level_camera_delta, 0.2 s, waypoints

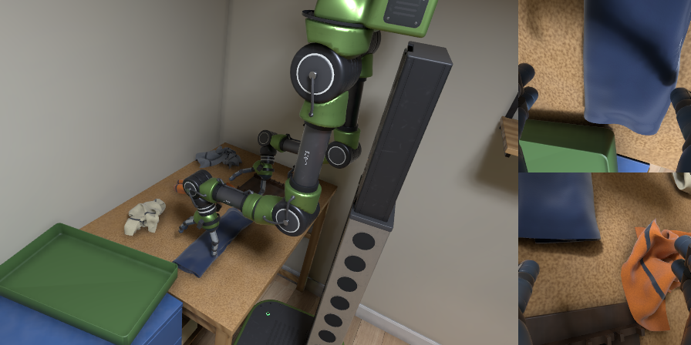R 43 834 1202, -60 71 -35, -78 -43 46, 124, tips 0 -71 145, 12 70 147, -12 70 147. L -104 861 903, -22 97 13, 84 26 -48, 124, tips 0 72 146, 12 -70 147, -12 -70 146. Base. Camera 939, 7 52 85, 99 -13 0

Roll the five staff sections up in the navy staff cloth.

R480500480511508490499t500500501i500500500m500500500 L494500502500500500499t500499500i500500500m500499501 B500500500
